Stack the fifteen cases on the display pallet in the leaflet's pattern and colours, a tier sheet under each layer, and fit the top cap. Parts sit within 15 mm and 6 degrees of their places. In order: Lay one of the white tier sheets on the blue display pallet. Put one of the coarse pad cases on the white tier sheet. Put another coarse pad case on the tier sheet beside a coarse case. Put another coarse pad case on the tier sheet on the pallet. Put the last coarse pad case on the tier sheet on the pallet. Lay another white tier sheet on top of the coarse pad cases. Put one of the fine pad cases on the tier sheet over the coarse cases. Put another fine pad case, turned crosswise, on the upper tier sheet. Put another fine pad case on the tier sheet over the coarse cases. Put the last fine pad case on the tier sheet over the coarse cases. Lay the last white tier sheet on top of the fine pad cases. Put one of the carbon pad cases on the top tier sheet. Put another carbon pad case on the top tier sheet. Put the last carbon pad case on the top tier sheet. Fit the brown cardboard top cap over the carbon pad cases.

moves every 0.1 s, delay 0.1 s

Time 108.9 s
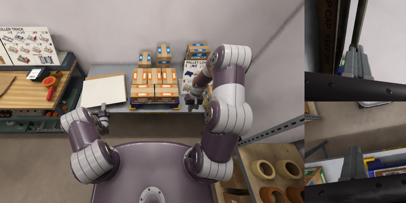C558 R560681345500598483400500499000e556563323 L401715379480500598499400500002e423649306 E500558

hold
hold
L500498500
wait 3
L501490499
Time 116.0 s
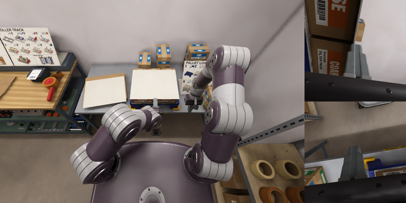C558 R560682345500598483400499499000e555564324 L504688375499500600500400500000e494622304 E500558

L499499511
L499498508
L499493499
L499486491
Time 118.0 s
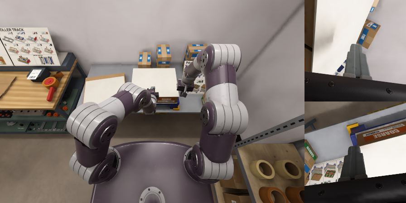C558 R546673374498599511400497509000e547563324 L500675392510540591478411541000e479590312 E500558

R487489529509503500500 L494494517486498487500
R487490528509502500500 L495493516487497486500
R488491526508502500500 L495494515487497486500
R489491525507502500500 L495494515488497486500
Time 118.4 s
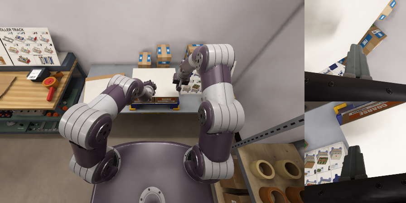C558 R542670386498598521401496512000e545563325 L498673398516553583462425554000e475586314 E500558

R489491525507502499500 L495493516488496487500
R489491524507503499500 L495493516487494488500
R489492523507502500500 L494492516487492490500
R490492524508502500500 L492492516487490491500
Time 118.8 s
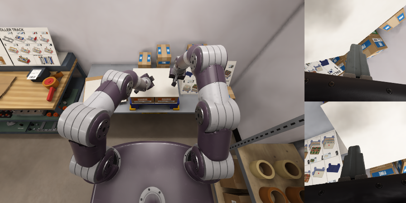C558 R536666398500595532401495516000e541566327 L495670406521565573443448563000e469583318 E500558

R490492523507502500500e497505503 L493492517487489492500e497503509
R490492522506502499500e494508506 L493493518488488493500e498506510
R491492521506502499500e494509506 L492492518488487494500e499506513
R492493520506502499500e494509505 L492492518488487494500e499505517
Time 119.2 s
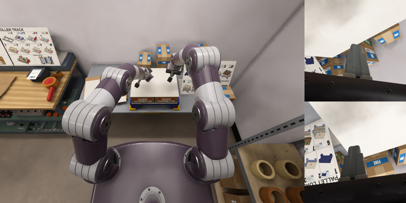C558 R532663408502591540402494518000e538569329 L492667414516576563427467559000e468584323 E500558

R492494518506501499500e495509505 L492492517489487492500
R493493516505501500500e496508505 L494492517491488490500
R494494513504501500500e497507505 L496492515494491487500
R496496510504501499500e497506504 L497492513497494484500
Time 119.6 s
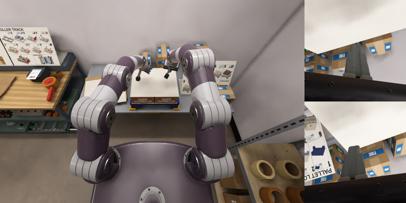C558 R529661416504588546402494520000e536572331 L490664422519582554414487549000e466587329 E500558

R497497507e497506503 L498492512498496482500
R497496505502500500500 L499493511499496481500
R497497504502500500500 L499493510499497483500
R498497504 L499494509500498485500
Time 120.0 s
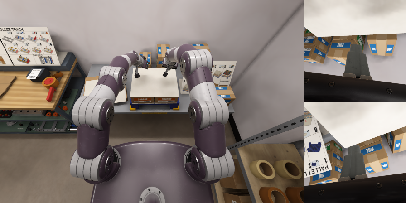C558 R528659419505587549402494520000e535573331 L489661427536576553411512544000e461592332 E500558

R499498502 L499494507500499488500
L500496504500500492500
R500499499 L500497501501500496500
R500499499
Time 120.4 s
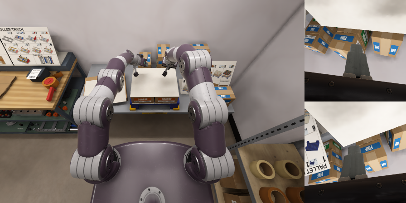C558 R528659420505587550402494520000e535574332 L489660430545571554413523543000e458596333 E500558

hold
hold
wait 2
L501500498
hold
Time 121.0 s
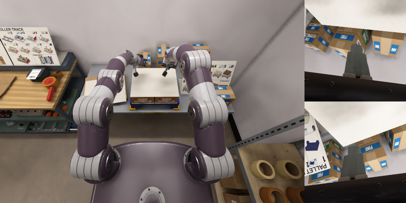C558 R528659420505587550402494520000e535574332 L489660430545571554413523543000e458596333 E500558

hold
hold
B501498501
B506493504
B513485508
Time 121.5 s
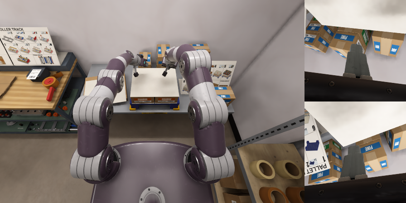C558 R528659420505587550402494520000e536574333 L490660430546571554413523543000e459596334 E500558

B519476513
B525469517
B531463520
B535458523
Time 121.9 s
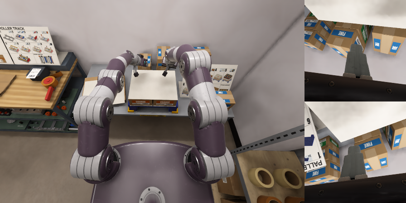C558 R528659420505587550402494520000e537574335 L490660430545571554413523543000e460597335 E500558

B539453526
B541450527
B543449528
B544448529
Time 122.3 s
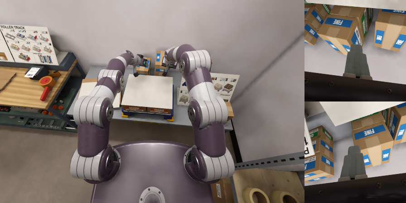C558 R528659420505587550402494520000e537574335 L489660430545571554413523543000e460597335 E500558

B543449528
B541451527
B538454525
B535458523
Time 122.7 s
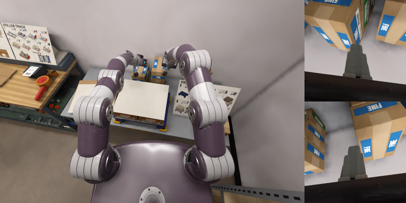C558 R528659420505587550402494520000e536574334 L489660430545571554413523543000e459596334 E500558

B530464520
B524471516
B518478512
B512486508
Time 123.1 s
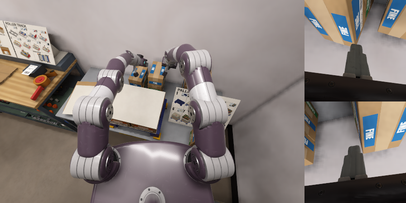C558 R527660419505587550402494520000e534574332 L489660429545571554413523543000e457596332 E500558

B505494503
hold
hold
hold
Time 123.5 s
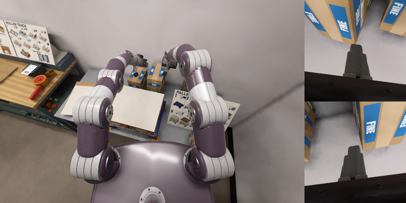C558 R528659420505587550402494520000e535574331 L489660430545571554413523543000e458596332 E500558

hold
hold
hold
hold
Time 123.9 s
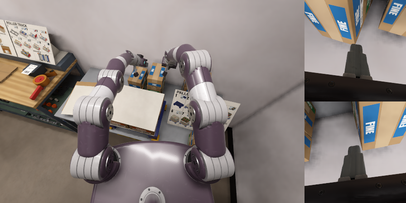C558 R528659420505587550402494520000e535574332 L489660430545571554413523543000e458596332 E500558

R500505497 L499504497
R500512496 L499511498
R501519496 L500518498
R501523496 L500522498
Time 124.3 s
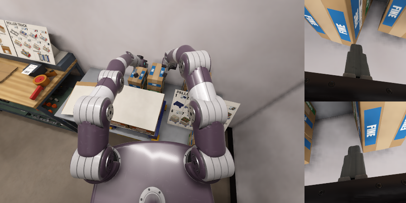C558 R528663419505587550402494520000e535576333 L489663430545571554413523543000e458600333 E500558

R500525496 L500523498
R500524497 L500523498
R500519497 L500519498
R499513498 L500513498
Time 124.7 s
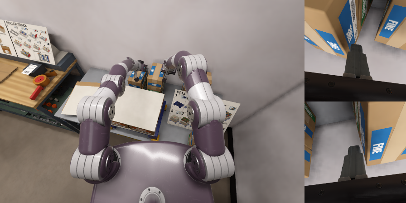C558 R528674418505587550402494520000e534582335 L489674429545571554413523543000e458607334 E500558

R495506500 L505506497
R491501501 L510501496
R490499501 L512499495
R491498501 L511498495
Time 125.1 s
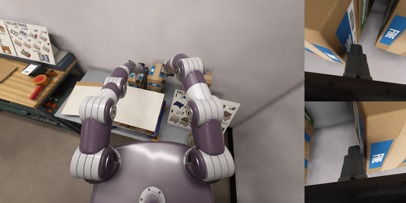C558 R525677419505587550402494520000e533585336 L492677429545571554413523543000e460608333 E500558

R494494500 L507494497
R495489501 L506489496
R496482501 L505482496
R496477501 L505477496
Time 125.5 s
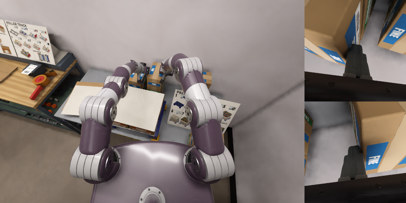C558 R524674419505587549402494520000e532582334 L493674428544571555412522542000e460604333 E500558

R496479501 L505479496
R496485500 L505484496
R497491501
L505495497
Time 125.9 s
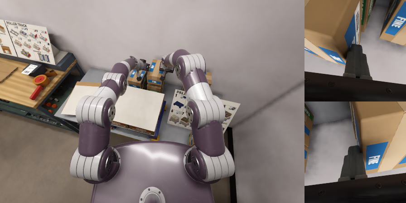C558 R524667419505587550402494520000e533578333 L493667429544571555412522542000e460600332 E500558

L505497497
hold
R496498500
R495498499 L504497495
